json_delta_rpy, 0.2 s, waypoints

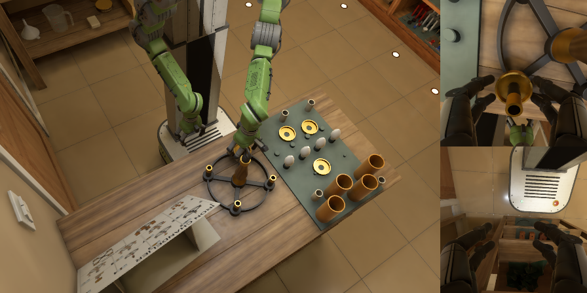R 172 -186 702, 0 0 -100, -8 100 0, 70, tips 18 -43 147, 18 43 147, -18 43 147, -18 -43 147. L 420 -105 902, 0 0 -100, 16 -99 0, 64, tips 19 40 146, 18 -40 146, -18 -40 146, -18 40 146. Base. Camera 833 -576 2029, -36 31 -88, 53 84 8

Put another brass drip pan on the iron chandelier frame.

{"right": {"position": {"x": -0.1, "y": 0.1, "z": 0.1}, "grip": 0.56, "thumb": {"thumb_x": 0.0, "thumb_y": 0.2, "thumb_z": 0.0}, "index": {"index_x": 0.0, "index_y": 0.4, "index_z": 0.0}, "middle": {"middle_x": 0.0, "middle_y": 0.4, "middle_z": 0.0}, "ring": {"ring_x": 0.0, "ring_y": -0.4, "ring_z": 0.0}}, "left": {"position": {"x": 5.7, "y": 4.4, "z": 32.0}, "rotation": {"roll": 0.0, "pitch": 0.0, "yaw": 1.0}, "grip": 0.51, "thumb": {"thumb_x": 0.6, "thumb_y": -0.3, "thumb_z": 0.0}, "index": {"index_x": 0.0, "index_y": -0.2, "index_z": 0.0}, "middle": {"middle_x": 0.0, "middle_y": 0.4, "middle_z": 0.0}, "ring": {"ring_x": 0.0, "ring_y": 0.6, "ring_z": 0.0}}, "base": {"forward": 0.1, "left": 0.0, "turn_left": 0.0}}
